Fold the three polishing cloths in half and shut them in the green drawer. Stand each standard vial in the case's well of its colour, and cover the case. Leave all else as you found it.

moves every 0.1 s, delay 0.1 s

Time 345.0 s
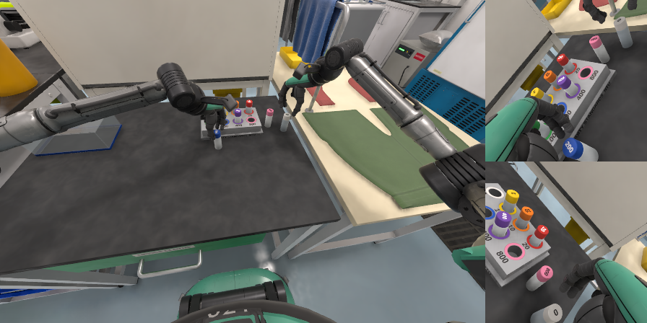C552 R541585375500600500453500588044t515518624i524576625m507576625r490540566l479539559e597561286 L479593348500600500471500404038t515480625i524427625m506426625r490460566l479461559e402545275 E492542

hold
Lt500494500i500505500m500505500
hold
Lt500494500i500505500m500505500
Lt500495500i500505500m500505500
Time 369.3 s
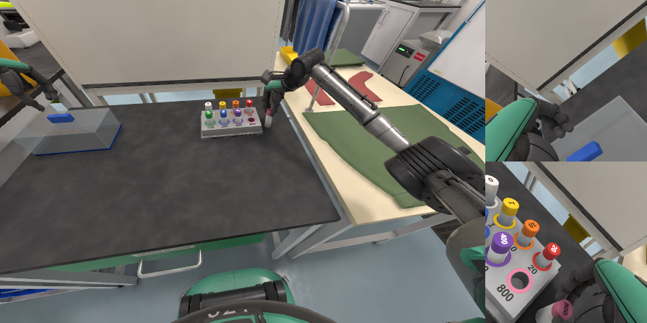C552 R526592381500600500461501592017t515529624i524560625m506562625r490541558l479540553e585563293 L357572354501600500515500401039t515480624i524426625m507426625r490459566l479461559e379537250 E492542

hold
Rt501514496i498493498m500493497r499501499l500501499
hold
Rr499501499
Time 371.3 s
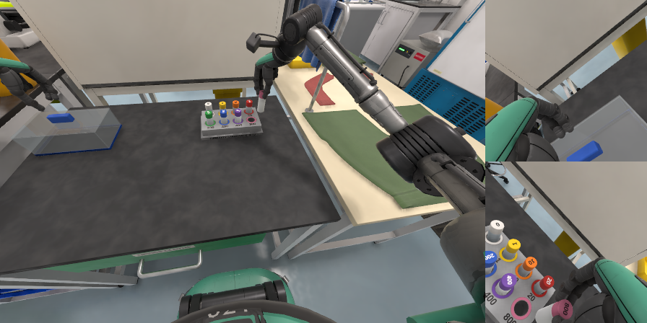C552 R512573378502600500461501592017t515530624i524560625m506563625r490543556l478542551e577556299 L357572354501600500515500401039t515480624i524426625m507426625r490459566l479461559e379537250 E492542

R482512496m500492496
R490514497
R496513498
R499509499
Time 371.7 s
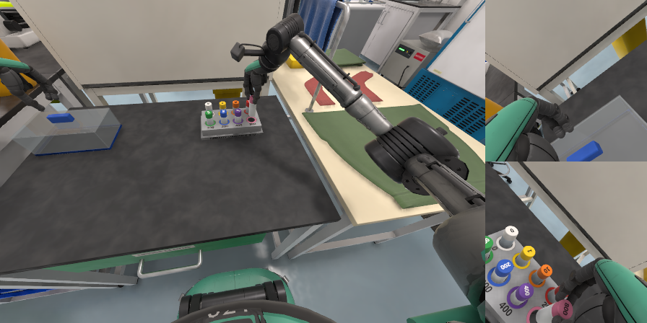C552 R508579377502600500460500592017t515530624i524560625m506562625r490543556l478542551e575558299 L357572354501600500515500401039t515480624i524426625m507426625r490459566l479461559e379537250 E492542

hold
hold
hold
R501501500
R501503500499501500500
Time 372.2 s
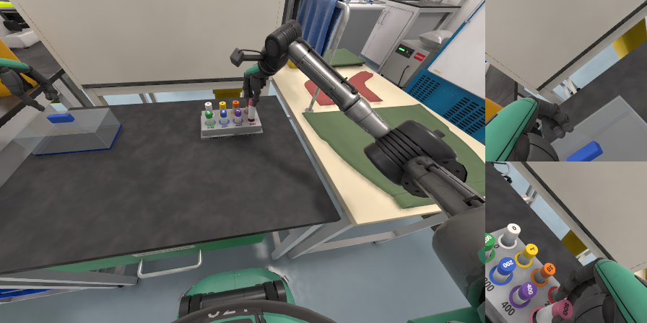C552 R508580377502600500461500592017t515530624i524560625m506562625r490543556l478542551e575559298 L357572354501600500515500401039t515480624i524426625m507426625r490459566l479461559e379537250 E492542

R501505500
R500505500
R500505500
R500505500
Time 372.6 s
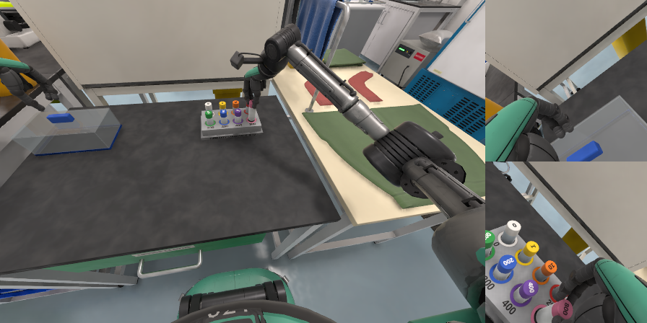C552 R508582377502600500461501592017t515530624i524560625m506562625r490543556l478542551e575560298 L357572354501600500515500401039t515480624i524426625m507426625r490459566l479461559e379537250 E492542

R500505500
R500506500
R500506499
R500505499
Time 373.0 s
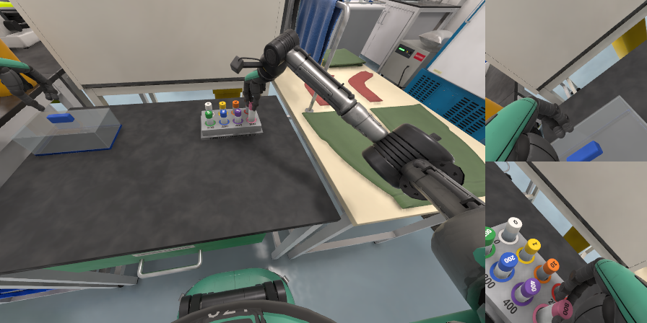C552 R508585377502600499461501592017t515530624i524560625m506562625r490543556l478542551e575561298 L357572354501600500515500401039t515480624i524426625m507426625r490459566l479461559e379537250 E492542

R500504500
R500505500e503499499
R500505500
R501504500
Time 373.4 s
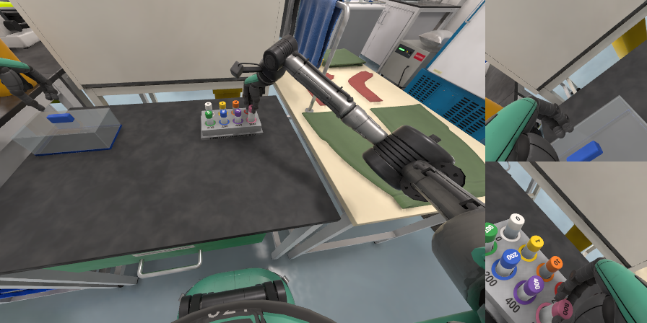C552 R508587377502600500461501592017t515530624i524560625m506562625r490543556l478542551e575561298 L357572354501600500515500401039t515480624i524426625m507426625r490459566l479461559e379537250 E492542

R500505500500500501500
R500506500
R500505500
R501505499
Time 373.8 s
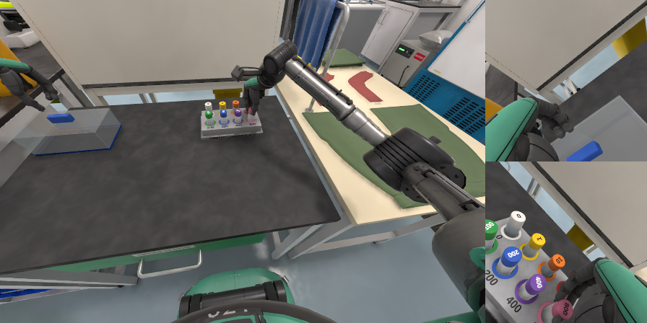C552 R508589377501600500461501592017t515530624i524560625m506562625r490543556l478542551e576562297 L357572354501600500515500401039t515480624i524426625m507426625r490459566l479461559e379537250 E492542

R501504499
R500499500
R500499500
hold
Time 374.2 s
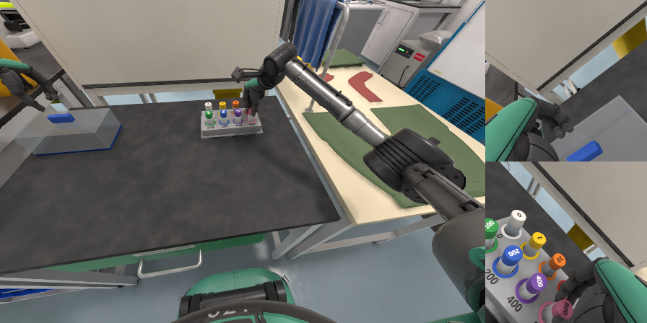C552 R508589377501600500461501592017t515530624i524560625m506562625r490543556l478542551e576562297 L357572354501600500515500401039t515480624i524426625m507426625r490459566l479461559e379537250 E492542

hold
hold
hold
Rt501514496m500493498 L499501500t500498500i500501500m500501500
Rt501506498i499497499m500497499 L498503500t500496500
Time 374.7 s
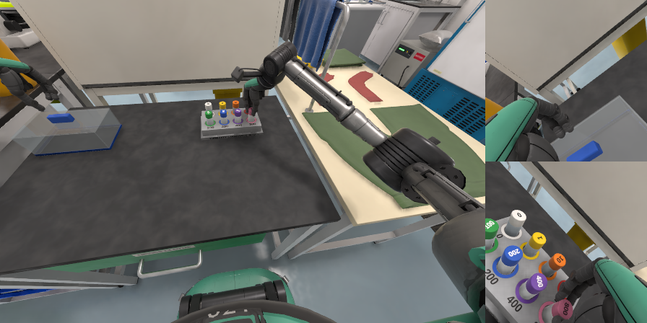C552 R508589377501600500461501592017t515530624i524560625m506563625r490543556l478542551e576562297 L357572354501600500515500401039t515480624i524426625m507426625r490459566l479461559e379537250 E492542

Rt500499500i500501500m500500499 L498506500t501487498i499506499m499505499r500500498l500500499
Rt500499500m500501500 L497507501t500499500i500501500m500501500r500501500l500501500
Rt500499500i500502500m500502500 L497509501t501490498i499506499m500506499r500500498l500500499
Rt500498500i500502500m500502500 L497510501500499501500t499504501i500500501m500500501r500500501l500500501
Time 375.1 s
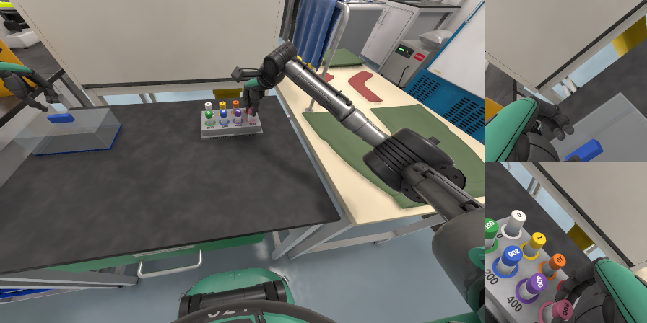C552 R508589377501600500461501592021t515528624i524562625m506564625r490543556l478542551e576562297 L355575354501600500515500401029t515473624i523430625m506429625r490460566l478461559e380538250 E492542

Rt500496500i500504500m500504500 L498511500
Rt500494500i500508500m500506500r500498504l501498503 L499511500t499506501
R500495500t500497500r500499503l500499503 L500511500
R501488499m500504500r500498507l501498505 L500510500
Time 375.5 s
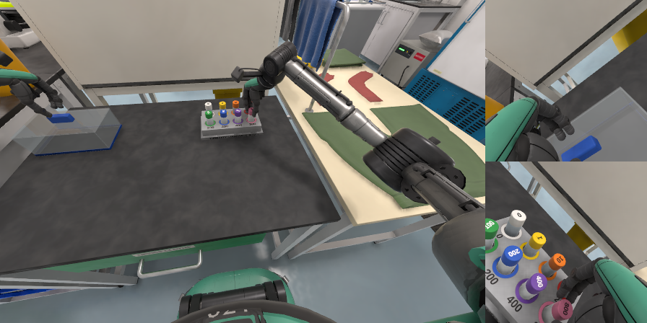C552 R508588377501600500461501592032t515523624i524569625m506569625r490542558l478541553e576562297 L355580355500600500516500401032t515476624i523430626m506429625r490460566l478461560e379540250 E492542

R501480499r500499504l500499503 L500510500
R502476497500499500500l500500502 L500509499
R506475491500497500500r500500502l500500502 L500507499
R511476484500496501500r500500502 L500504500
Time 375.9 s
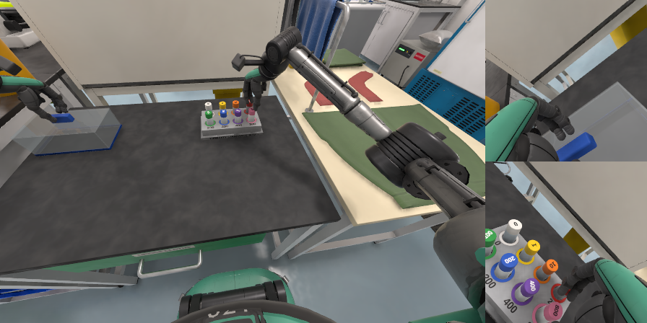C552 R509580376501600500460501591033t515523624i524571625m506571625r490541563l478540556e577559298 L355584354500600500516500401032t515477624i523430626m506429625r490460566l478461560e380541249 E492542

R515481478500495501500r500500502 L500502500
R518486475500495500500r500500502l500500502 Lt500497500i500504500m500503500
R519491473500495500500 Lt500495500i500506500m500505500
R520492473500495500500l501500501 Li500507500m500505500
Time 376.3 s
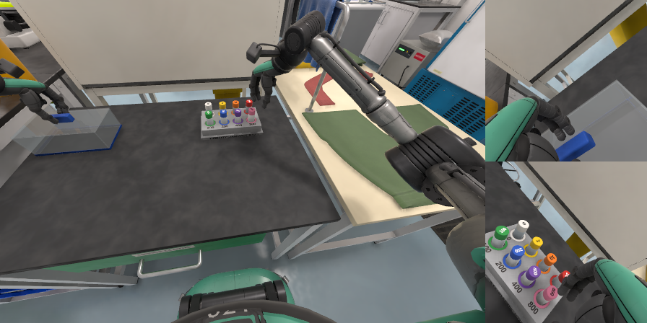C552 R516573366500600501453500588033t515523624i524571625m506571625r490541565l478540559e587559293 L355585355500600500516500401027t515474624i523433626m506432626r490460566l478461560e379542250 E492542

R520494473499495500500r500499501 Lt500496500i500507500m500505500
R521494474499495500500 Lt500496500i500507500m500505500
R521495474499496500500 Lt500496500i500507499m500505499
R521495474499496500500e527494480 Lt500496500i500502499m500506500
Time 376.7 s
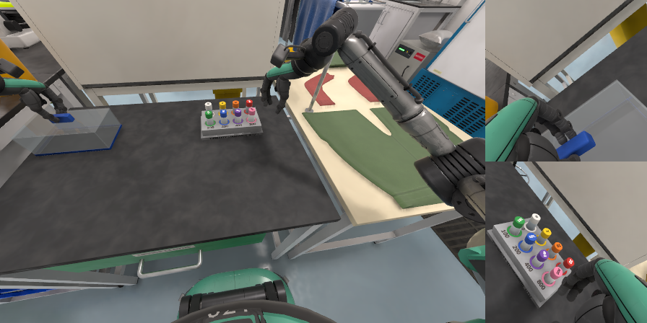C552 R526571353501600501447500585033t515523624i524571625m506571625r490540566l479540559e598559286 L355585355500600500516500401016t515470624i524440626m506439625r490460566l478461560e379542250 E492542

R521496474499496500500 Lt500501500m500505500
R522496474499496500500 Lt500498500i500503499m500500499
R522497474499496500500 Lt501487496i499509498m500504497r500500498l501500499
R522498475500496500500 Lt503475491i498514496m499509495r500500497l501500497
